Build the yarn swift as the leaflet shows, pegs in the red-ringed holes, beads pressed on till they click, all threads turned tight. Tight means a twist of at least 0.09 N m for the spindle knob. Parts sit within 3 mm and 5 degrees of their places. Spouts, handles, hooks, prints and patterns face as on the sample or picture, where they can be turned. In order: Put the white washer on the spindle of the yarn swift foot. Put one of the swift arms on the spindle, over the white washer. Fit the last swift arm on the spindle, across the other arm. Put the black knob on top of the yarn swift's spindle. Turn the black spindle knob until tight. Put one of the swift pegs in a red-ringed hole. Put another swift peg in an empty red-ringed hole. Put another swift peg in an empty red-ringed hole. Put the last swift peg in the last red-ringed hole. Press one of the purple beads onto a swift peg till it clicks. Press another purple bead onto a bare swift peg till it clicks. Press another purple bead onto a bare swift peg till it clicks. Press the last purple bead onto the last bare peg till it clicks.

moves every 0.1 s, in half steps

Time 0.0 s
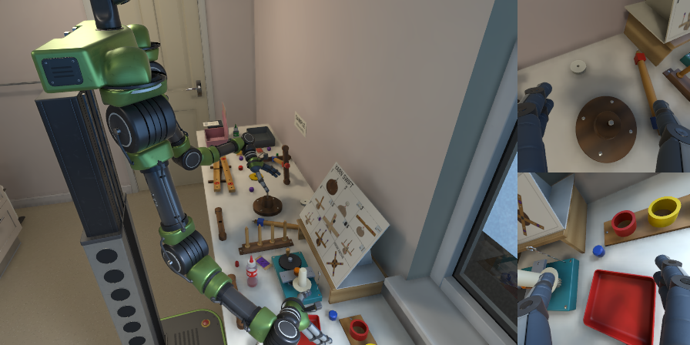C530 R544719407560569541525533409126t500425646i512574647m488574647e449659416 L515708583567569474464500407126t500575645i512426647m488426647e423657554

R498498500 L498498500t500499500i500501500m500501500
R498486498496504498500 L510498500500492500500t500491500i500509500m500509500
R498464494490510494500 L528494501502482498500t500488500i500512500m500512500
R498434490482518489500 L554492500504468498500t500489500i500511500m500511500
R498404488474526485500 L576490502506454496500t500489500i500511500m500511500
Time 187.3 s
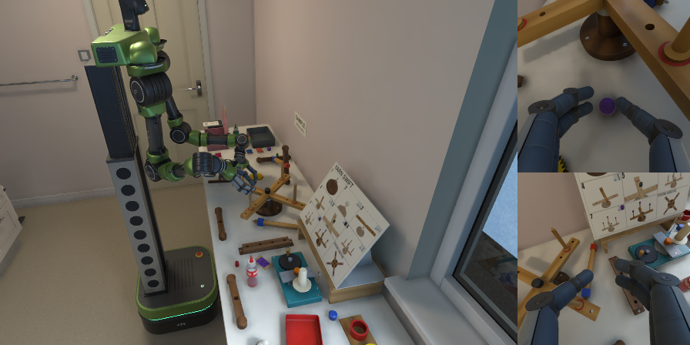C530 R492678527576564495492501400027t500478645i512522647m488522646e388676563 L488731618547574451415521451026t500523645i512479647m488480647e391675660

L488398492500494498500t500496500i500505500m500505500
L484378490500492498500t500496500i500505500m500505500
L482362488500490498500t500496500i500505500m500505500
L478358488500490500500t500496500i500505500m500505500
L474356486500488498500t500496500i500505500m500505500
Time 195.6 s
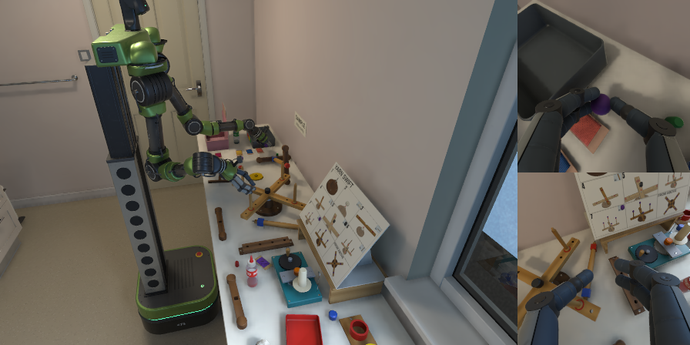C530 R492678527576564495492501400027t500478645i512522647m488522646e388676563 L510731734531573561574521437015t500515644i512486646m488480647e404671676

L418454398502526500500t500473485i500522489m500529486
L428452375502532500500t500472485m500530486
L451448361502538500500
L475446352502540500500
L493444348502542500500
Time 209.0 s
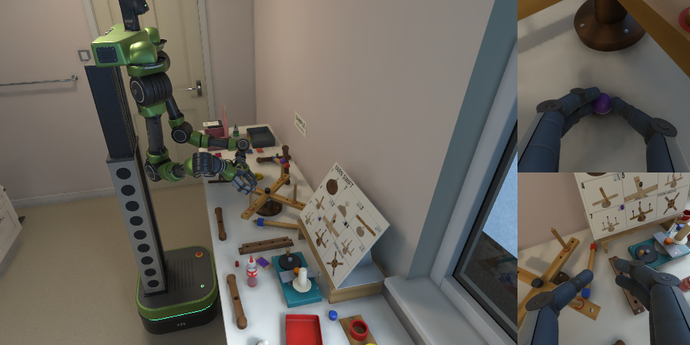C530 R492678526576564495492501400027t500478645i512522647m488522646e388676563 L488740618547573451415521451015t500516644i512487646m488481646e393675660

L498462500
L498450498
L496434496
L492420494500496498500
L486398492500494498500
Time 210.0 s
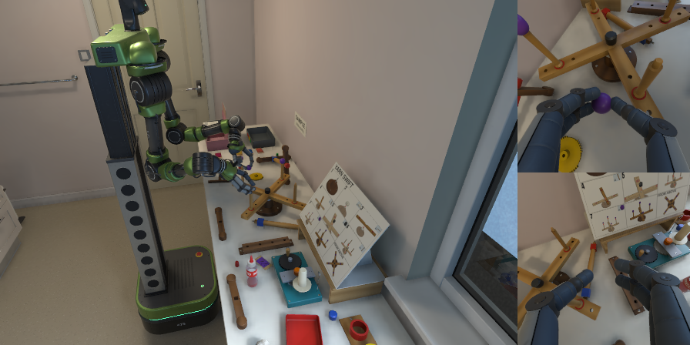C530 R492678526576564495492501400027t500478645i512522647m488522646e388676563 L484702616551573455420523445015t500516644i512487646m488481646e386676660

L449392467500472498500
L431426455502464496500
L425460453502462496500
L435480461500466496500t500475488i500521490m500523491
L458492477t500481492i500517493m500518493
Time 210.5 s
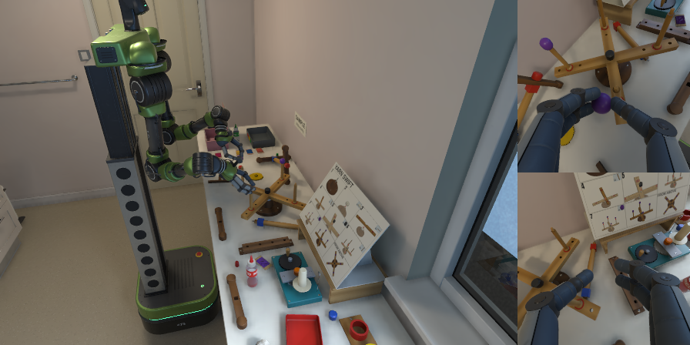C530 R492678526577564495492501400027t500478645i512522647m488522646e388676563 L472686608562573469435525428014t500516644i512487646m488481646e374677661

L480498490498490498500i500516493
hold
hold
hold
L498498500
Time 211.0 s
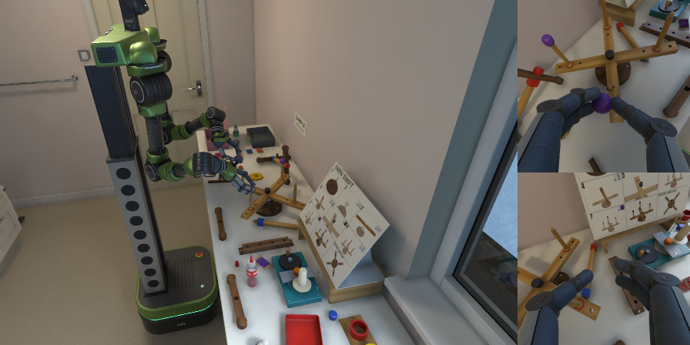C530 R493678527576564495492501400027t500478645i512522647m488522646e388676563 L470686607564572472438525425015t500516644i512487646m488481646e371677662

L502500494
L514506484
L524510476
L531514469
L527514471
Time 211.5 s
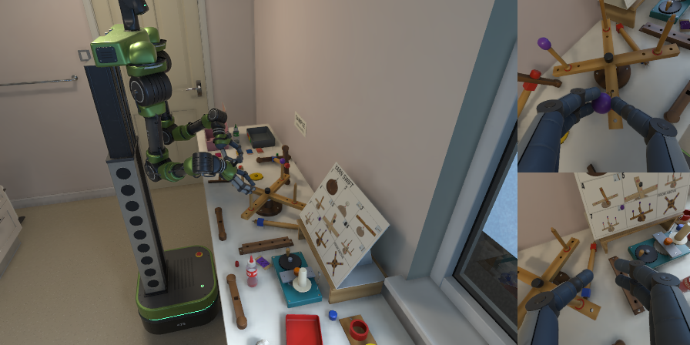C530 R492678526576564495492501400027t500478645i512522647m488522646e388676563 L474688603564572472438525425015t500516644i512487646m488481646e375677660

L522510478
L512508486
L504508492
L500510498
L498514500
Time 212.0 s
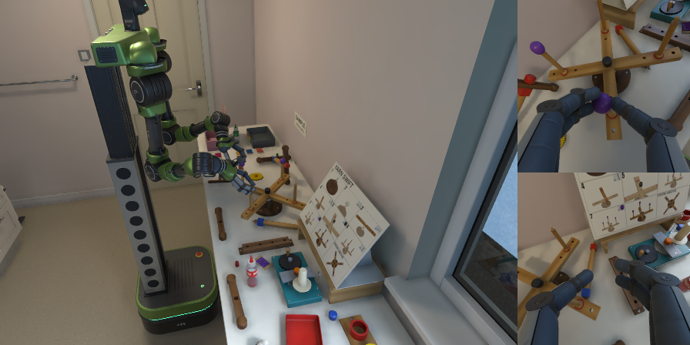C530 R492678526576564495492501400027t500478645i512522647m488522646e388676563 L477690600564572472438525425015t500516644i512487646m488481646e378677659

L498514502
L498510500
hold
hold
hold
hold
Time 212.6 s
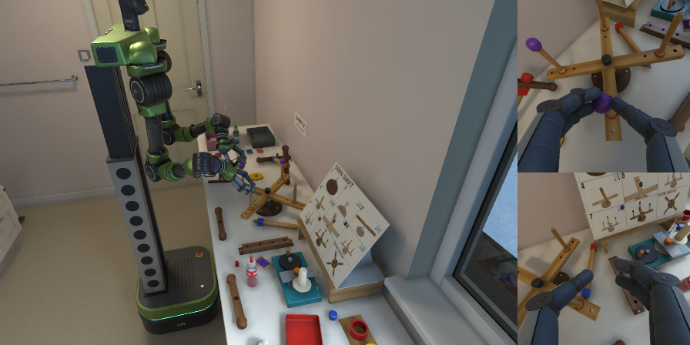C530 R492678526576564495492501400027t500478645i512522647m488522646e388676563 L477692600564572472438525425015t500516644i512487646m488481646e377677659

L494502502498500496500
L490506504498500494500
L488508506496500492500
L488508506496500492500
L492508504
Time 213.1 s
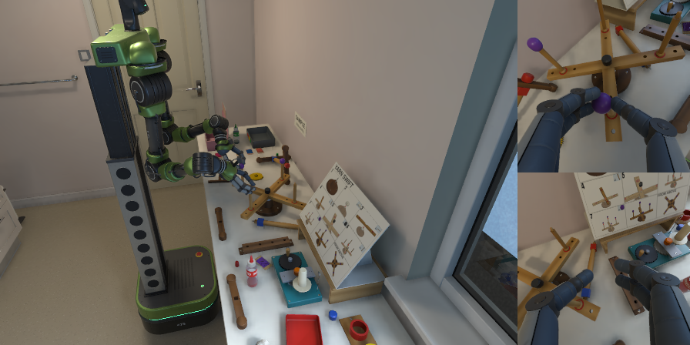C530 R492678526576564495492501400027t500478645i512522647m488522646e388676563 L476694601566568470439526425015t500516644i512487646m488481646e374677661

L496510502
L498512502
L500514500
L500516500t500480491i500517492m500520491
L500518500t500477489i500520491m500522490
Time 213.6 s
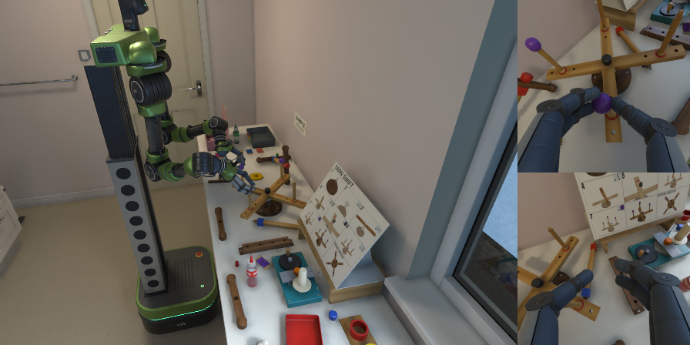C530 R492678526577564495492501400027t500478645i512522647m488522646e388676563 L476695601567567470440526425015t500516644i512487646m488481645e372677661

L500522500t500474487i500522489m500524489
L500526500t500473487i500524489m500526489
L502530500t500472485m500523491
L502532500
L500500500500500500500
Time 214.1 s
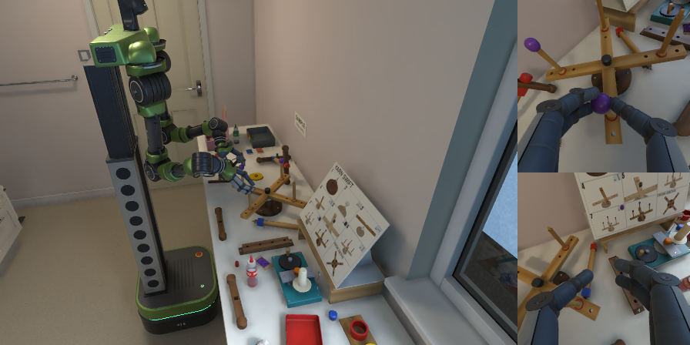C530 R492678527577564495492501400027t500478645i512522647m488522646e388676563 L476696600568566469440527425014t500515643i512486646m488480645e372677661

L498500502502500504500
hold
hold
L500504500
hold
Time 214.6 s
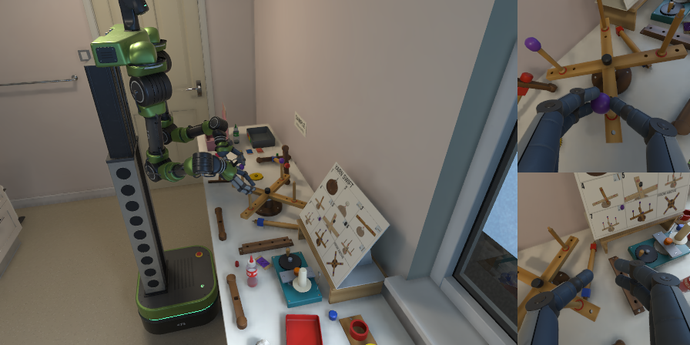C530 R492678526576564495492501400027t500478645i512522647m488522646e388676563 L476695601567567470440527425014t500515643i512486646m488480646e372677661

L498504500500500502500t500478489i500520491m500520493
L502496498502500508500t500491497i500508497m500508498
L508488496504500514500t500501500i500499500m500499500
L508486494506500512500t500502500i500498500m500498500
L506490496t500503500i500497500m500497500
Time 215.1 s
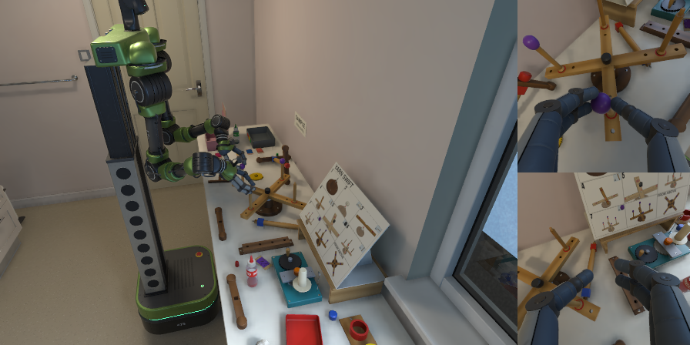C530 R492678526576564495492501400027t500478645i512522647m488522646e388676563 L477694600564572472438525425019t500517644i512484647m488478646e376677660

Lt500503500i500496500m500496500
Lt500510501i500487500m500491500
Li500485500m500491500
Li500489500m500496500
Lt500504501i500497500m500501500
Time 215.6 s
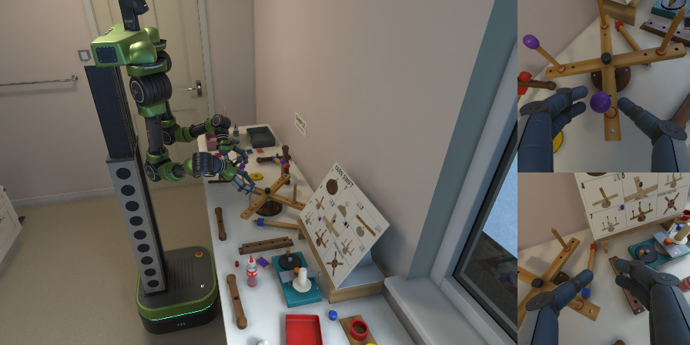C530 R492678526576564495492501400027t500478645i512522647m488522646e388676563 L477694600563572472438525425040t500527645i512471647m488470646e377677659

hold
Rt500491500i500508499m500508500 L494488504
Ri500509499m500509500 L486470510
Ri500508500 L478454524498498500500
Rt500496500 L477446542496494500500
Rm500501500 L477450566494486500500
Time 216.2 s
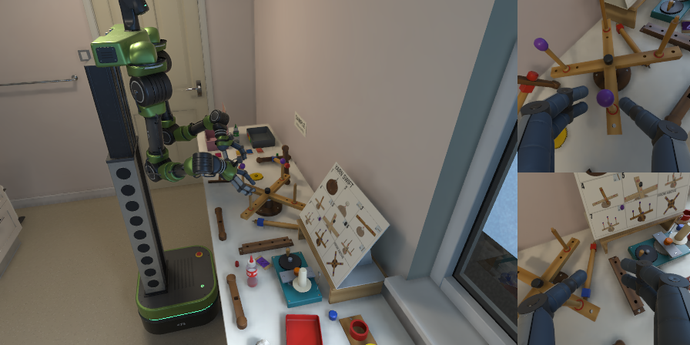C530 R492678526576564495492501400044t500469645i512530646m488531646e388676563 L475688603563572472439524425039t500529645i512472647m488472646e376677660

L480456594492478500500
L482460616488472500500
L482464632486468500500
L485464640486464498500
L485464644486464498500
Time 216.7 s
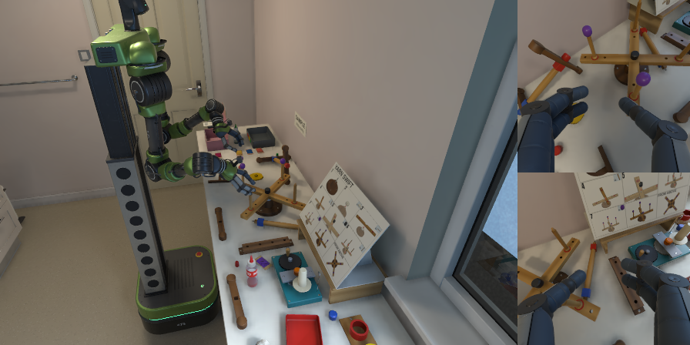C530 R492678527576564495492501400045t500468645i512531647m488531646e388676563 L472679627568570478455517413039t500529645i512472647m488472646e366677662

L485464646488462498500
L485466646488462498500
L485466646488462498500
L485466644486462496500
L485466644486464494500
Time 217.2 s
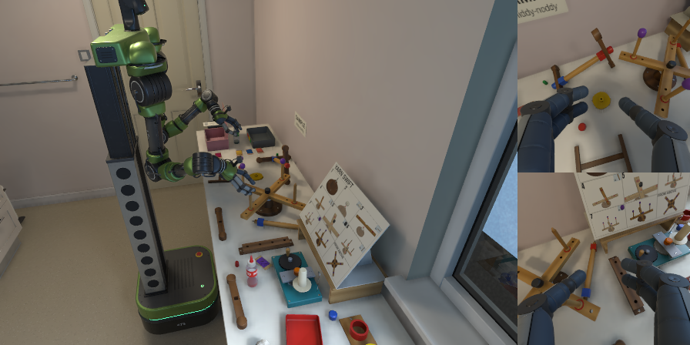C530 R492678526577564495492501400045t500468645i512531647m488531646e388676563 L469672657573568490479508402039t500529645i512472647m488472646e361677658

L487466640488464494500
L486470628490468494500
L490474606492472496500
L491482576494480498500
L495488544
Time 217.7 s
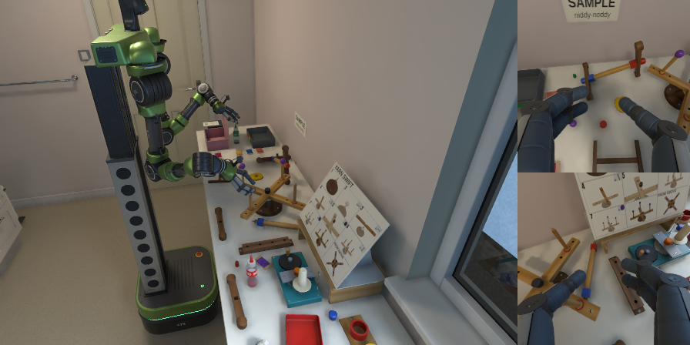C530 R492678527576564495492501400045t500468645i512531647m488531646e388676563 L467666682576565500500500400039t500529645i512472647m488472646e366677657

hold
hold
hold
hold
B500498500
B499492500
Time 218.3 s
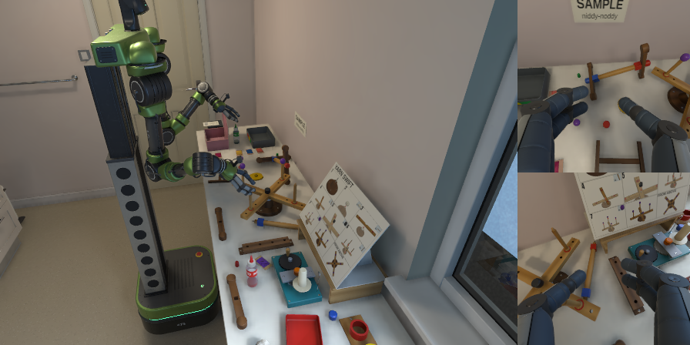C530 R492678526576564495492501400045t500468645i512531647m488531646e388676563 L467665685576565502503500400039t500529645i512472647m488472646e367677657

B497483500
B495472499
B494463499
B493455499
B491448499
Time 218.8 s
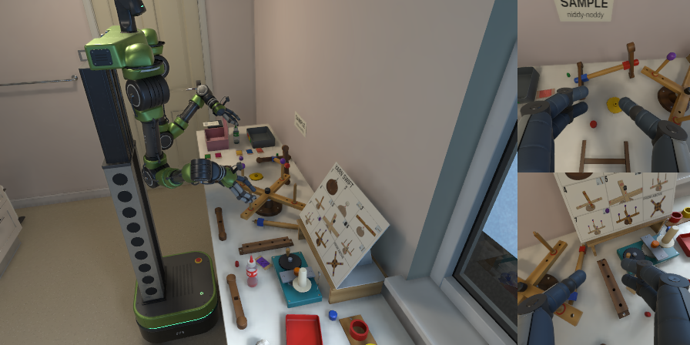C530 R493678510577564494492501400045t500468645i512531647m488531646e389676547 L468665668576565502502500400039t500529645i512472647m488472646e369677641

B490442499
B490438499
B490436499
B490435499
B490435499
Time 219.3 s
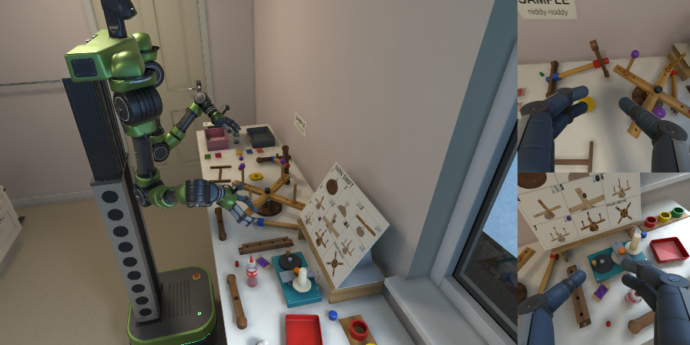C530 R496678476576564494492501400045t500468645i512531647m488531646e392676513 L471665634576565501502500400039t500529645i512472647m488472646e372677607

B490437499
B490440499
B491445499
B492451499
B493459499
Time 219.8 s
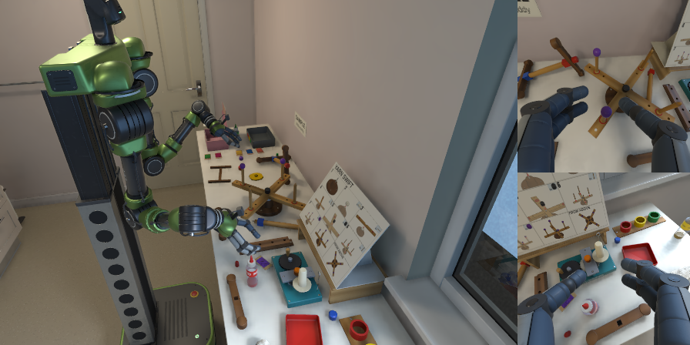C530 R498678443576564494491501400045t500468645i512531647m488531646e394676481 L474665601576565501502500400039t500529645i512472647m488472646e374677575

B494467500
B496477500
B498486500
hold
hold
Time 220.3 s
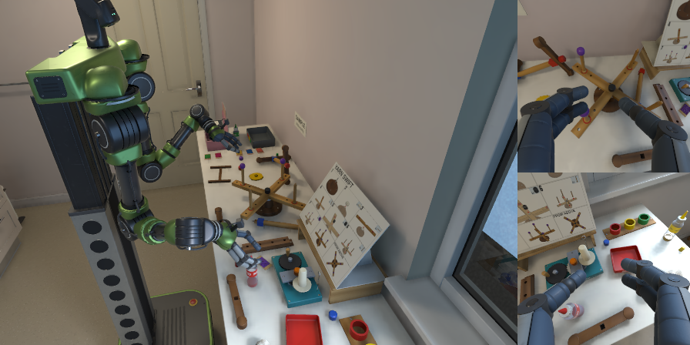C530 R498678431576564494491501400045t500468645i512531647m488531646e394676470 L474665590576565501502500400039t500529645i512472647m488472646e375677564

hold
hold
hold
L498498494
hold
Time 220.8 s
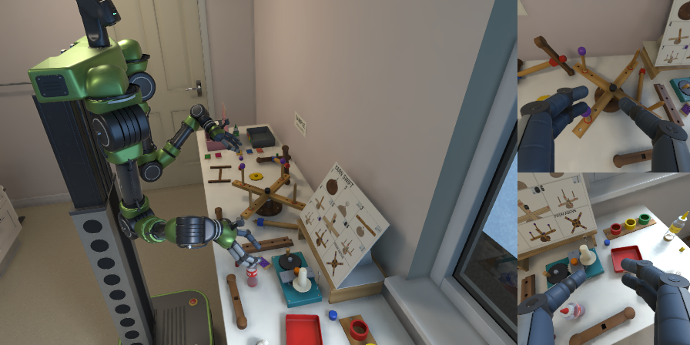C530 R498678432576564494491501400045t500468645i512531647m488531646e394676470 L474665591576565501502500400039t500529645i512472647m488472646e375677564

hold
hold
R499510482498508502500
R501524456498520502500
R502544424496534504500
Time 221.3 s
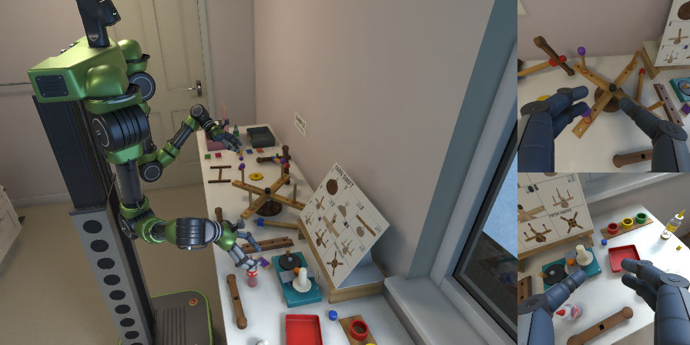C530 R499679430576565490487500401045t500468645i512531647m488531646e395676470 L474665591576565501502500400039t500529645i512472647m488472646e375677564

R501558400494544506500
R503568384494550508500
R504572374492554510500
R504574370492558510500
R506576368494558510500
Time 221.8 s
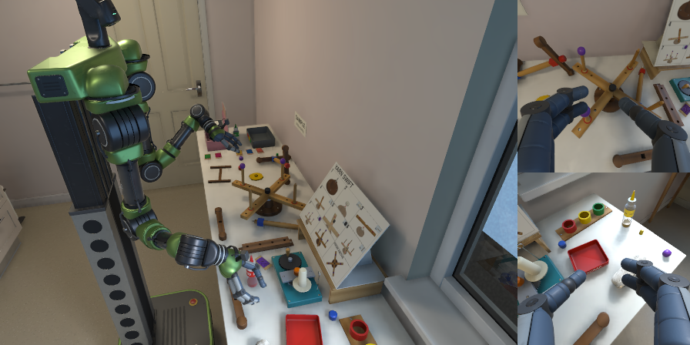C530 R500693406563568463454495411045t500468645i512531647m488531646e397677469 L474665590576565501502500400039t500529645i512472647m488472646e375677564

R506576368494558510500
R506576368494558510500
R506574368496558512500
R506574366496558512500
R508574366498558512500
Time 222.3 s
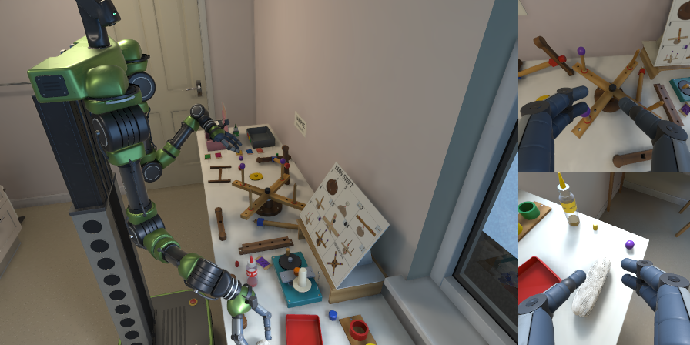C530 R501710377537571440423487437045t500468645i512531647m488531646e406677460 L475665590576565501502500400039t500529645i512472647m488472646e375677564

R508574368498558512500
R508572370500558510500
R508566376500554510500
R507556394500546508500
R506542418500536506500
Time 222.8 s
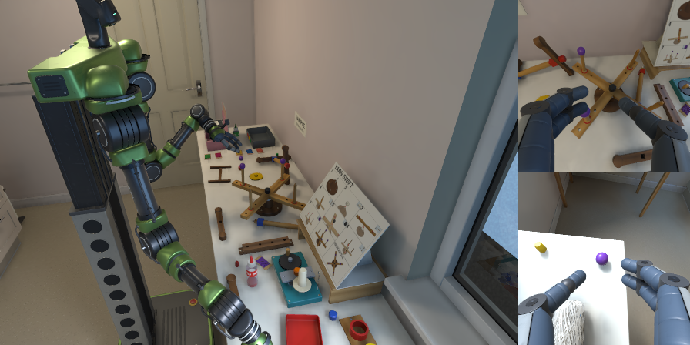C530 R502725351506573432406481471045t500468645i512531647m488531646e421675445 L475665590576565501502500400039t500529645i512472647m488472646e375677564

R503526450500524504500
hold
hold
hold
hold
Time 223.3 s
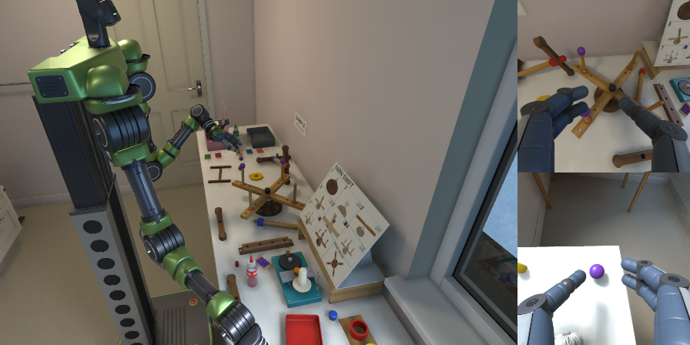C530 R502729344498573432404479481045t500468645i512531647m488531646e426673439 L475665590576565501502500400039t500529645i512472647m488472646e375677564

hold
R504516496
R510534490
R510548484
R507552482
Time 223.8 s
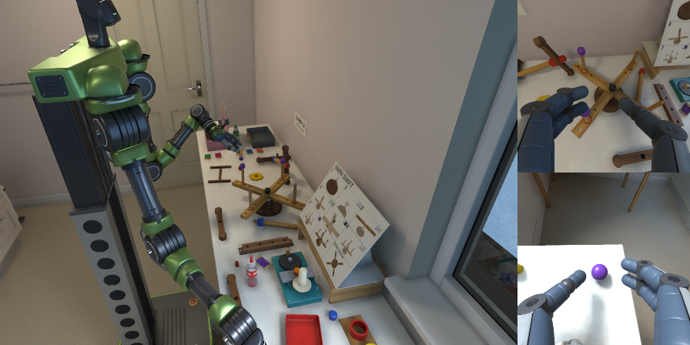C530 R504733343498573432404479481045t500468645i512531647m488531646e428671437 L475665590576565501502500400039t500529645i512472647m488472646e375677564

R502546484
R498534486
R496520492
hold
R498500500
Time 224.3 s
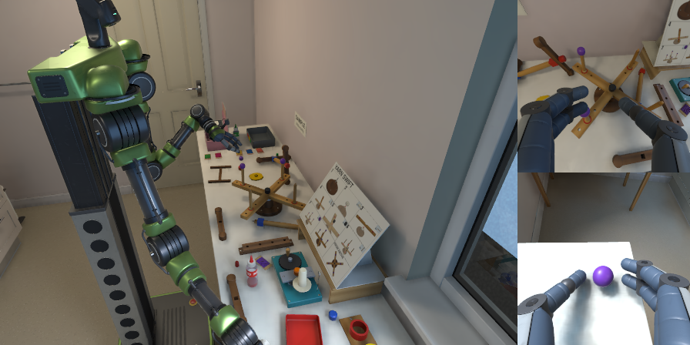C530 R504740340498573432404479481045t500468645i512531647m488531646e431670434 L475665590576565501502500400039t500529645i512472647m488472646e375677564

hold
Rt500500501
hold
Rt500504500i500495500m500495500
Rt500505500
Rt500505500i500495500m500495500
Rt500505500i500495500m500495500
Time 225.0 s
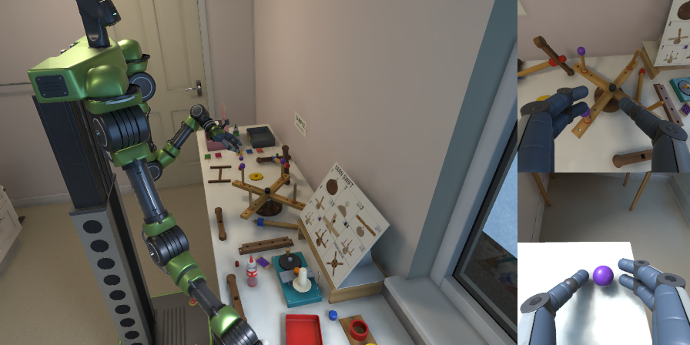C530 R504740340498573432404479481037t500473645i512526647m488526646e431670434 L475665590576565501502500400039t500529645i512472647m488472646e375677564

Rt500505500i500495500m500495500
Rt500505500i500495500m500495500
Rt500505500i500495500m500495500
Rt500505500i500495500m500495500
Rt500505500i500495500m500495500
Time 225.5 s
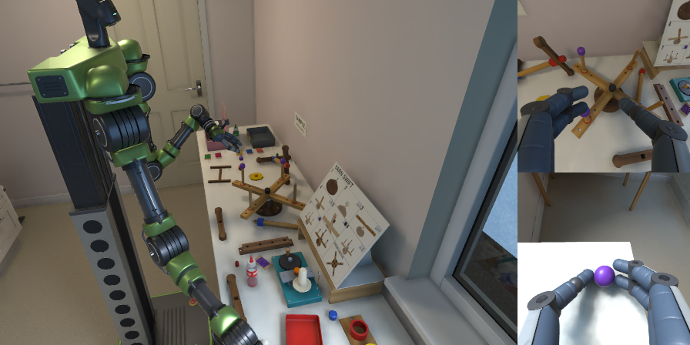C530 R504740340498573432404479481023t500479645i512519647m488520647e431670434 L475665590576565501502500400039t500529645i512472647m488472646e375677564

Rt500499500i500495500m500500501
Rt500499500i500495500m500501500
Ri500495500
Ri500495500m500500499
Rt500507498i500496498m500494498
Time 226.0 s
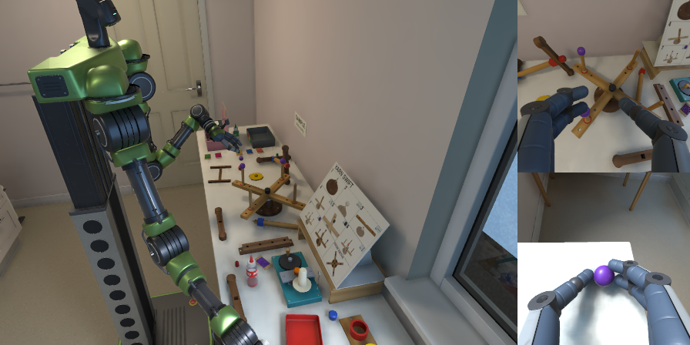C530 R504740340498573432404479481021t500479646i512514647m488520647e431670434 L475665590576565501502500400039t500529645i512472647m488472646e375677564

Rt500515494i500491495m500488496
Rt500516494i500490495m500487496
Rt500517493i500487495m500486496
Rt500519492i500485494m500483494
Rt500521491i500484493m500482493
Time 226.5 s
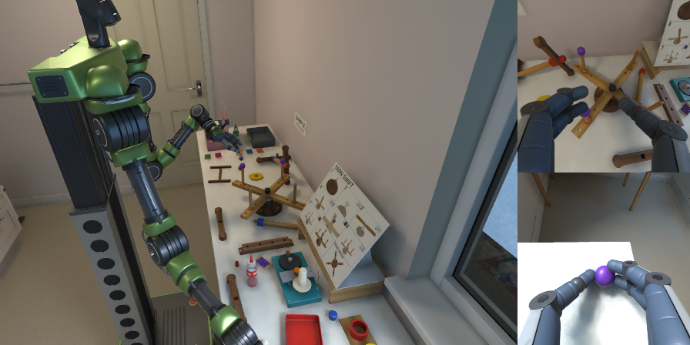C530 R504740340498573432404479481016t500482644i512513646m488518646e431670434 L475665590576565501502500400039t500529645i512472647m488472646e375677564

hold
Rm500482493
Rt500520491
R498496500
R498486500
R498474502
R498458508500498500500
R498446516500496500500
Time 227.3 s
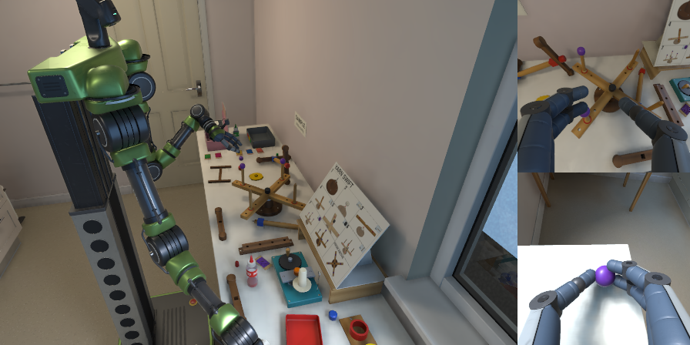C530 R504737340498573432404479480015t500482644i512512646m488518646e430670435 L475665590576565501502500400039t500529645i512472647m488472646e375677564

R501436538500490500500
R504430564500484500500
R509422594500476500500
R511416616500472500500t500523489i500482492m500479491
R512414630498468500500t500525487i500480490m500476489
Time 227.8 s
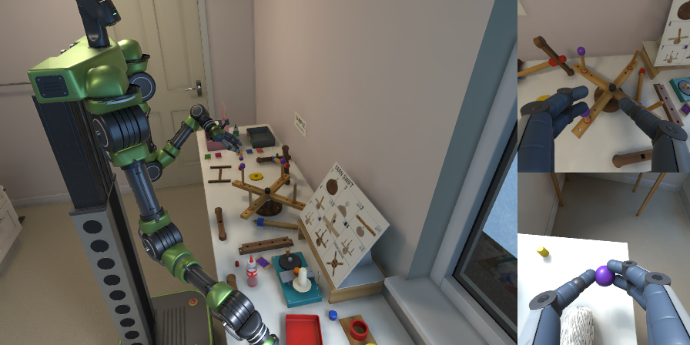C530 R506723354506573432407479469015t500482644i512512646m488518646e422674445 L475665590576565501502500400039t500529645i512472647m488472646e375677564

R512412636498466500500t500528485i500478489m500474488
R512414636498466500500
R512412636500466500500t500527486
R512414636500466500500
R514412636500466502500
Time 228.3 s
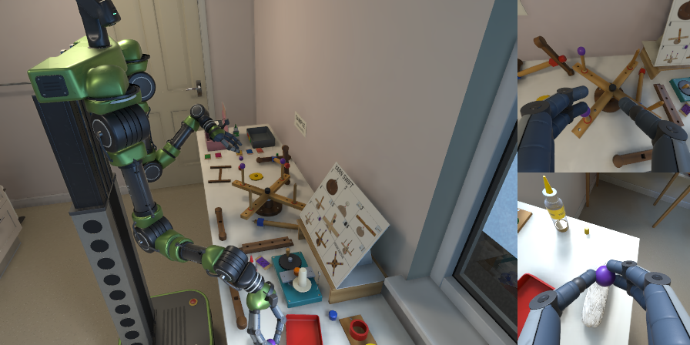C530 R509705382523572435418478448015t500483644i512512646m488518646e412677456 L475665590576565501502500400039t500529645i512472647m488472646e375677564

R514414636500466502500
R514416636500466500500
R514428640500466500500
R514442646500464500500
R516460652500462500500
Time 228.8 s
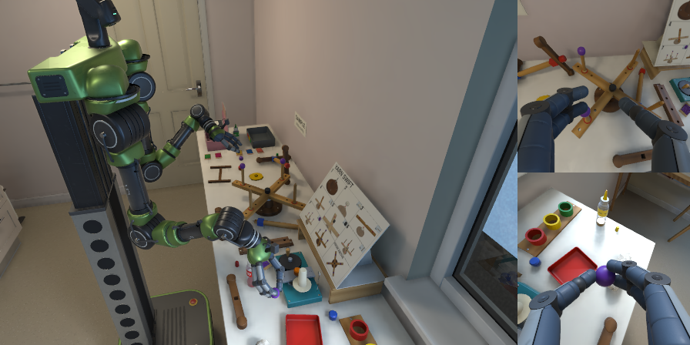C530 R513688411537572442433477429015t500483644i512512646m488518646e406677460 L475665590576565501502500400039t500529645i512472647m488472646e375677564

R517478656500460500500
R517492658500460500500
R519498658500460500500
R519500660502460500500
R519500660502460500500
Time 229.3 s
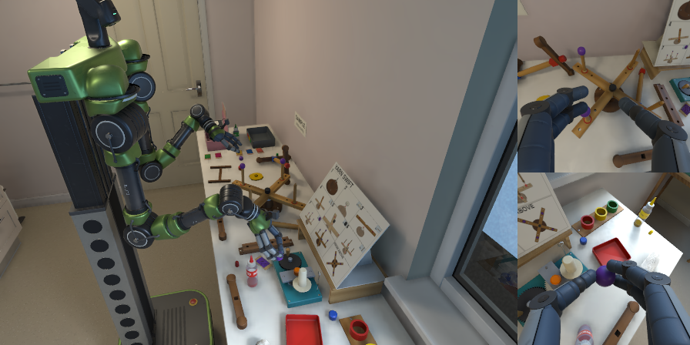C530 R517686444552572454455477414015t500483644i512512646m488518646e402677461 L474665590576565501502500400039t500529645i512472647m488472646e375677564

R519500660500458500500
R519500660500458500500
R519500660500458500500t500526487m500473487
R519500660500460500500
R519500660500460500500
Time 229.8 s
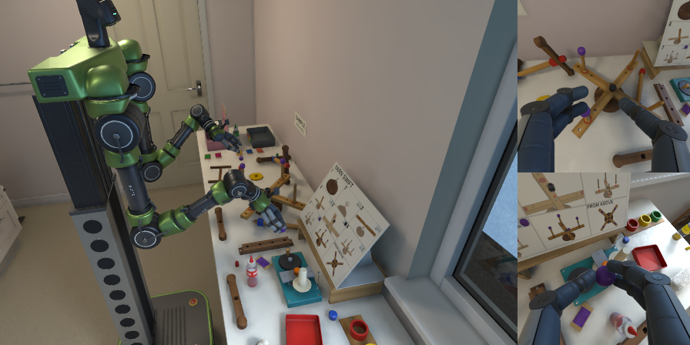C530 R521685477563572470482476405015t500483644i512512646m488518646e406677461 L475665591576565501502500400039t500529645i512472647m488472646e375677564

R519500660500458500500
R519500660502458500500
R519500658502458500500
R517500658500460500500
R517498658500460500500
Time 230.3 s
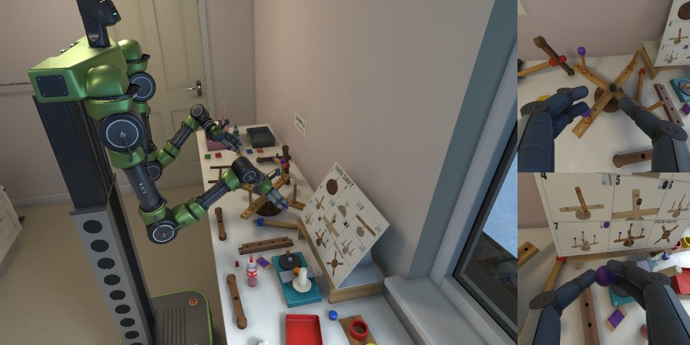C530 R526686511569572489510475404015t500483644i512512646m488518646e417676466 L475665591576565501502500400039t500529645i512472647m488472646e375677564

R519498658500460500500
R519498658500460500500
R519498654502460500500
R516498646502462500500
R514496624502466500500
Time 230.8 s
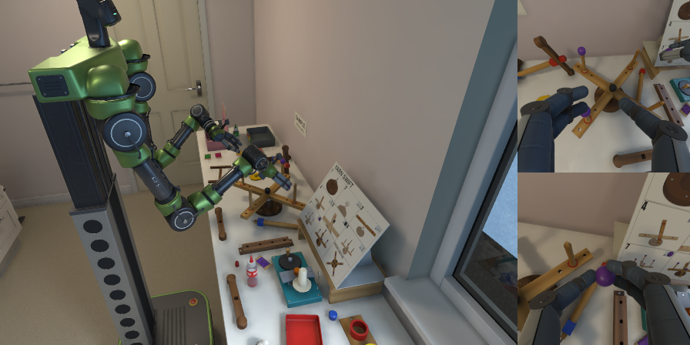C530 R530686544569572508536475410015t500483644i512512646m488518646e431672478 L475665591576565501502500400039t500529645i512472647m488472646e375677564

R511496596500474500500
R506496558500484500500
R501498528t500524489i500480491m500474488
Rt500518493i500484493m500479490
Ri500485494m500479491
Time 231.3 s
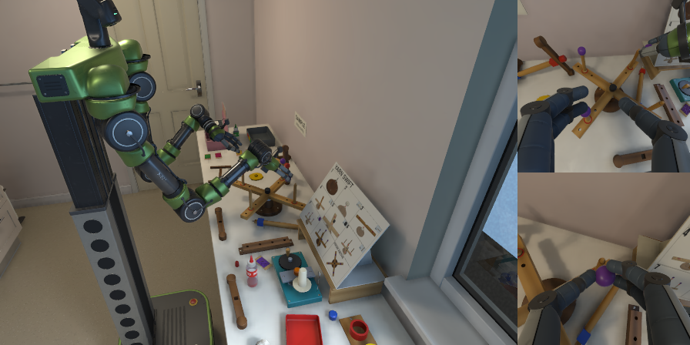C530 R531686557568572516546475415015t500483644i512512646m488518646e436669484 L474665591576565501502500400039t500529645i512472647m488472646e375677564

Rt500518493
Rm500480491
hold
hold
R498500496
hold
